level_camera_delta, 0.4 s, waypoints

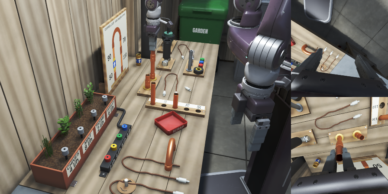R 39 538 1290, 1 100 0, -27 0 -96, 20. L 258 456 529, -1 100 0, 14 0 -99, 94. Base. Camera 744, 0 55 84, 100 0 0

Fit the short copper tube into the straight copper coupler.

R500503500500500500519 L499500500 B500500500
